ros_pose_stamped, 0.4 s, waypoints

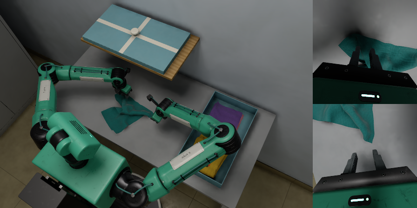R 505 -45 97, 8 41 -91, 100 -1 8, 41. L 553 209 45, 3 1 -100, -8 -100 -1, 25. Base. Camera -51 -509 1452, 39 32 -86, 52 -85 -8
right_pose: {position: {x: 0.5046, y: -0.0448, z: 0.0967}, orientation: {x: -0.689, y: -0.692, z: -0.177, w: 0.119}}
right_gripper: {position: 0.0407}
left_pose: {position: {x: 0.5526, y: 0.2091, z: 0.0454}, orientation: {x: -0.999, y: 0.042, z: -0.014, w: 0.007}}
left_gripper: {position: 0.0250}
base: {forward: 0.0000, left: 0.0000, turn_left: 0.000}

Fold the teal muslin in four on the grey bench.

right_pose: {position: {x: 0.5044, y: -0.0448, z: 0.0967}, orientation: {x: -0.689, y: -0.692, z: -0.177, w: 0.120}}
left_pose: {position: {x: 0.5474, y: 0.1608, z: 0.0418}, orientation: {x: -0.999, y: 0.049, z: -0.005, w: 0.007}}
left_gripper: {position: 0.0310}
